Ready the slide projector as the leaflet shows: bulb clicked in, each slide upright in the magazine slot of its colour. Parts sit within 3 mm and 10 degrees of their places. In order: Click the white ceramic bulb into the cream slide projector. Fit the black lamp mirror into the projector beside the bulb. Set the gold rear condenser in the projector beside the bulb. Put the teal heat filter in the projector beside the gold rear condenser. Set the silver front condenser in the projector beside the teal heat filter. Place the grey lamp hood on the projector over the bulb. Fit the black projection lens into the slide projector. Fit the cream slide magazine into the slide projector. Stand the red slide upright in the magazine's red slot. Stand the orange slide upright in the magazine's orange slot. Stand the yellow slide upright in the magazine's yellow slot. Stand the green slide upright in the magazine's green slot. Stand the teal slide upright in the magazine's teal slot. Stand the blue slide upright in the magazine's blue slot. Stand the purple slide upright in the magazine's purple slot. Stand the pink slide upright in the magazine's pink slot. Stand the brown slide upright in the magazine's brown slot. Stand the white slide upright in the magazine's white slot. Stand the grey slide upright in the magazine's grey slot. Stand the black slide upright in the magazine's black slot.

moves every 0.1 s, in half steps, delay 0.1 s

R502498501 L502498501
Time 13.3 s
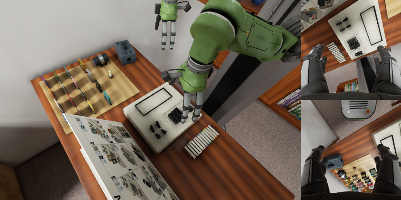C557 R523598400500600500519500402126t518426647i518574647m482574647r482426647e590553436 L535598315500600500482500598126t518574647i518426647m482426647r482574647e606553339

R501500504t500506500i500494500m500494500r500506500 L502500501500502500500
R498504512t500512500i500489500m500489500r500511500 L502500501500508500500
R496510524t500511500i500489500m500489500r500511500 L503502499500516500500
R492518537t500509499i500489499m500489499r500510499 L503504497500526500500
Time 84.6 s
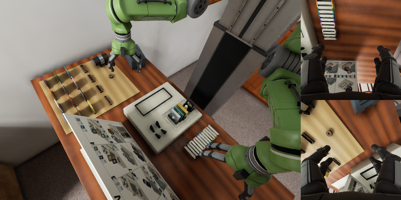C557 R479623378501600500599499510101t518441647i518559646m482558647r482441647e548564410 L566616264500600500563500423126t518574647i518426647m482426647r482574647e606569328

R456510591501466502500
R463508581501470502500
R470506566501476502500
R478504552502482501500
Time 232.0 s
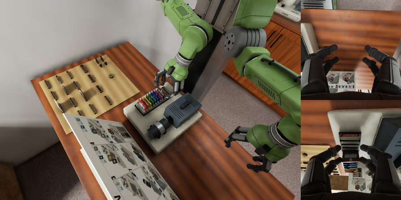C557 R527626346474595486563505422046t519469647i518531647m482531647r482468647e521560429 L586616278500600501562501422067t518541646i518459646m482459646r482541646e582568353

R496512507493500494500r500505499
R499508504495500496500m500496499
hold
R499502502
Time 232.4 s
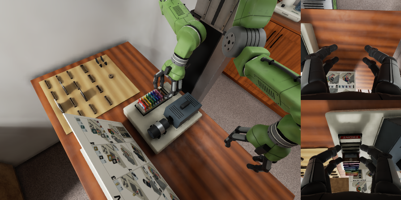C557 R526629347478596481563499422046t519469647i518531647m482531647r482468647e520561433 L585616278500600500562500422067t518541646i518459646m482459646r482541646e582568353

R499500502
Rm500496499
Rr500505499
hold
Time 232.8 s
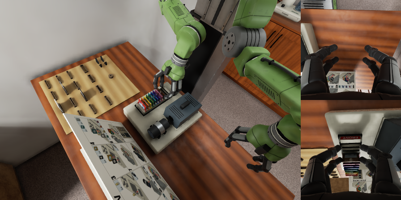C557 R526629347478596481563499422046t519469647i518531647m482531647r482468647e520561433 L586616278500600500562500422067t518541646i518459646m482459646r482541646e582568353

hold
Rt500495500i500506500m500502499r500499500
R499496502t500494500m500504499r500497500
R499490502m500505499r500496500
R499482502m500504500r500496500
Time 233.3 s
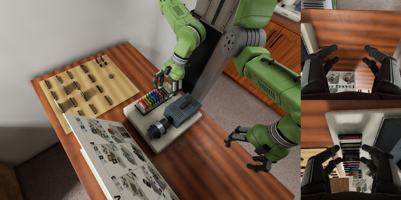C557 R526629347478596481563499422055t519464647i518536647m482534646r482467647e520561433 L586616278500600500562500422067t518541646i518459646m482459646r482541646e582568353

R500468500m500503501r500496500
R496456501i500501500
R477458500
R454470495
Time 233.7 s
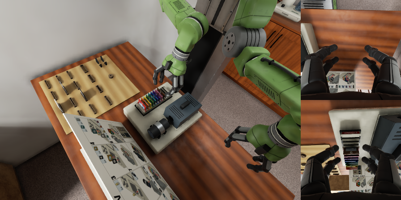C557 R524620347478596480563499422058t519463647i518537646m482538647r482463646e519559434 L586616278500600500562501422067t518541646i518459646m482459646r482541646e582568353

R429484494
R411492491
R399500489
R393504488
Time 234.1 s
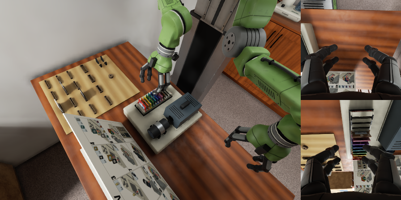C557 R509618345478596481563499422058t519463647i518537646m482538647r482463646e520558434 L586616278500600500562500422067t518541646i518459646m482459646r482541646e582568353

R393508488
R393508488
R391508487
R393510488
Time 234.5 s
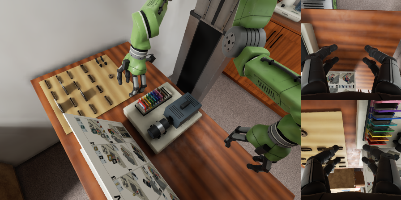C557 R483620342479596481563499422058t519463647i518537646m482538647r482463646e519560427 L585616278500600500562500422067t518541646i518459646m482459646r482541646e582568353

R393512488
R393512489
R391512489
R391512487499500504500
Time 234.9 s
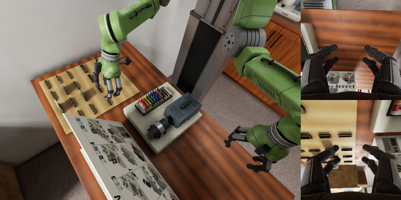C557 R462623339479596481563499422058t519463647i518537646m482538647r482463646e514561420 L585616278500600500562500422067t518541646i518459646m482459646r482541646e582568353

R393512488
R395512488
R395514488
R398514487
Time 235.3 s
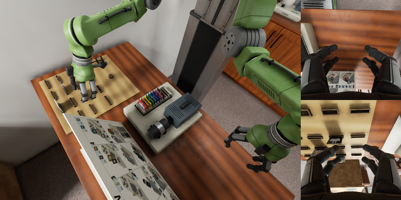C557 R439626336478596481563499422058t519463647i518537646m482537647r482463646e503559409 L585616278500600500562500422067t518541646i518459646m482459646r482541646e582568353

R407514490
R421514492
R442516493
R460514495
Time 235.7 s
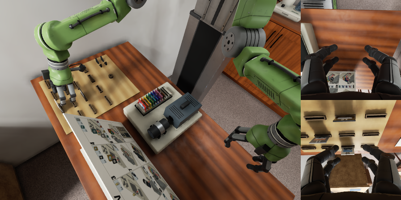C557 R419630334478596481563499422058t519463647i518537646m482537647r482463646e489554400 L585616278500600500562500422067t518541646i518459646m482459646r482541646e582568353

R478514498
R490510499
R498508501501500502500
hold
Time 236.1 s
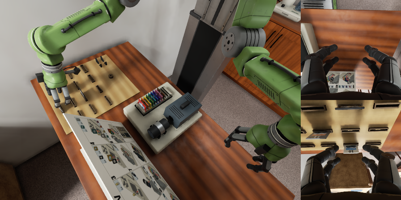C557 R415633333477595481563499422058t519463647i518537646m482537647r482463646e483552396 L585616278500600500562500422067t518541646i518459646m482459646r482541646e582568354

hold
hold
hold
R501506502
R502514501498500499500
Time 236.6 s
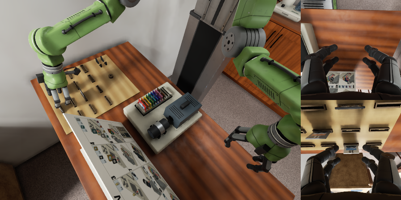C557 R415633333477595481563500422058t519463647i518537646m482537647r482463646e483552396 L585616278500600500562500422067t518541646i518459646m482459646r482541646e582568354

R502524501
R501530502
R501526502
R502518501
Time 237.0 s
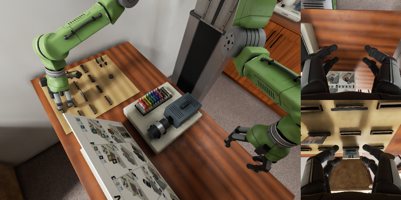C557 R415639333477595481563500422058t519463647i518537646m482537647r482463646e482552395 L585616278500600500562500422067t518541646i518459646m482459646r482541646e582568354

R502508501
hold
hold
hold
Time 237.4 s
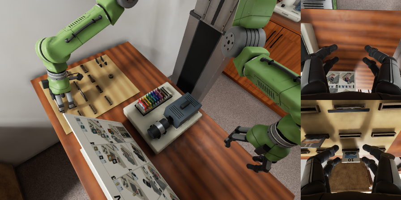C557 R415641333477595481563500422058t519463647i518537646m482537647r482463646e482552394 L585616278500600500562500422067t518541646i518459646m482459646r482541646e582568354

hold
Rt500503500i500497500m500497500r500503500
Rt500505500i500495500m500495500r500505500
Rt500505500m500495500
Rt500502500i500498500m500498500r500502500
Rt500505499i500492499m500492499r500508499
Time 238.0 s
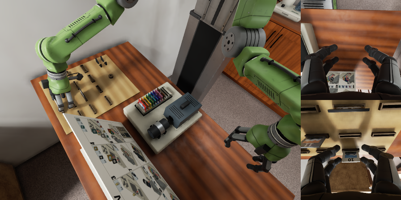C557 R415641333477595481563500422051t519467647i518534647m482534647r482466647e482552394 L585616278500600500562500422067t518541646i518459646m482459646r482541646e582568354

Rt500502500i500498500m500498500r500502500
Rt500505499i500493499m500493499r500507499
R501490502t500499500i500502500m500499500r500501500
R501480502
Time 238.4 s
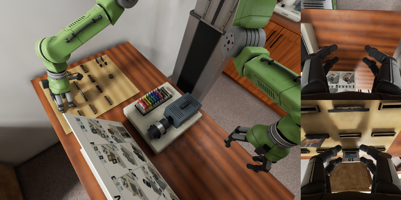C557 R415641333477595481563500422043t519470646i518529646m482532647r482468646e482552394 L585616278500600500562500422067t518541646i518459646m482459646r482541646e582568354

R507468504i500503501
R516456503r500501500
R540458507
R566462511502500501500
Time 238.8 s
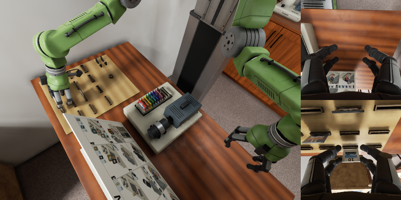C557 R417635333477595481563500422046t519469646i518531647m482532647r482468647e485553397 L585616278500600501562500422067t518541646i518459646m482459646r482541646e582568354

R587468515504500501500
R598470514r500502500
R604474516502500501500
R606476516504500501500m500498499
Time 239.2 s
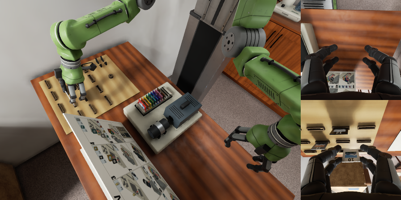C557 R434627336476595482563501422046t519469646i518531647m482532647r482468647e498558406 L585616278500600501563500422067t518541646i518459646m482459646r482541646e582568353

R606478516e556512543
R606480516502500501500e550512544
R608480517502500501500r500503500
R608480517504500499500m500498500
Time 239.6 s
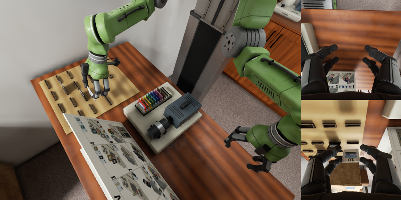C557 R456622339474595483563504422046t519469646i518531647m482532646r482468647e511560416 L585616278500600501562500422067t518541646i518459646m482459646r482541646e582568353

R608480517504500499500
R608482517r500503499
R608482517502500501500m500497500
R606482514
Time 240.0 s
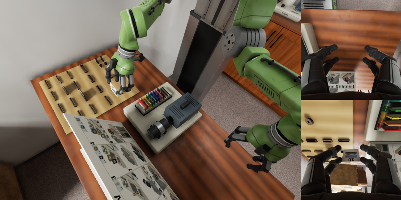C557 R480617342473595485563506422046t519469646i518531647m482532646r482469647e518559425 L585616278500600501562500422067t518541646i518459646m482459646r482541646e582568353

R608484517504500499500
R608484517504500499500
R610486517m500496500
R608488517504500501500
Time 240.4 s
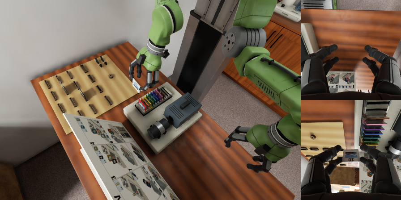C557 R502613345472595487563508422046t519469646i518531647m482532647r482469647e520557430 L585616278500600501562500422067t518541646i518459646m482459646r482541646e582568353

R602492515
R594500515
R568516511502500499500m500496499
R542528506
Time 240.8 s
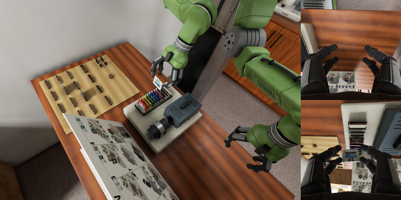C557 R524612348470595488562510423046t519469646i518531647m482532647r482468647e521555430 L586616278500600500562500422067t518541646i518459646m482459646r482541646e582568353

R520538504
R507538504
R501530502r500504500
R499520502m500497499
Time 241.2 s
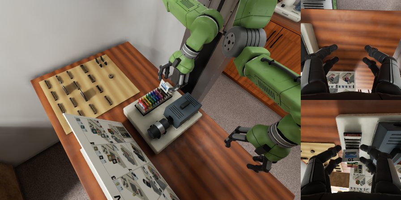C557 R530619349470595489562511423046t519469646i518531647m482531647r482468647e521556428 L586616278500600500562500422067t518541646i518459646m482459646r482541646e582568353

R499510502
Rr500504499
hold
R499500502r500504499
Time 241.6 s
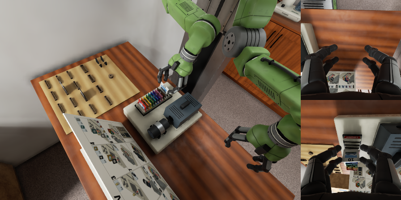C557 R530622349471595489563510423046t519469646i518531647m482531646r482468647e521557428 L586616278500600500562500422067t518541646i518459646m482459646r482541646e582568353

hold
hold
R501500502
Rr500504499
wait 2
